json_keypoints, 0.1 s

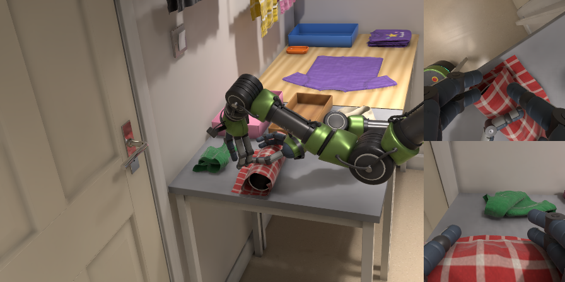R 713 44 82, 96 12 -25, 15 -98 10, 75, tips 0 -47 145, 12 45 147, -12 45 147. L 712 178 127, -1 0 -100, 82 -57 0, 27, tips 0 23 145, 12 -22 147, -12 -22 147. Base. Camera 129 1275 849, 46 -76 -47, -88 -46 -11
{"right": {"points": [597.3, 30.0, 111.5, 705.8, 90.7, 77.1, 719.6, -2.4, 86.3], "thumb": [0.0, -46.7, 145.5], "index": [11.5, 44.9, 146.6], "middle": [-11.5, 45.1, 146.5]}, "left": {"points": [713.0, 178.5, 247.4, 731.8, 164.9, 127.3, 692.9, 192.0, 127.5], "thumb": [0.0, 22.6, 145.2], "index": [11.5, -21.6, 146.6], "middle": [-11.5, -22.1, 146.5]}, "base": [0.0, 0.0, 0.000]}

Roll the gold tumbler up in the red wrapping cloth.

{"right": {"points": [613.1, 32.1, 104.2, 721.6, 92.6, 68.8, 735.2, -1.7, 78.9], "thumb": [0.0, -46.5, 145.6], "index": [11.5, 45.2, 146.6], "middle": [-11.5, 46.1, 146.5]}, "left": {"points": [713.4, 178.6, 247.1, 732.5, 164.8, 127.0, 693.0, 192.2, 127.2], "thumb": [0.0, 23.5, 145.4], "index": [11.5, -22.3, 146.4], "middle": [-11.5, -22.0, 146.6]}, "base": [-0.1, 0.0, 0.000]}
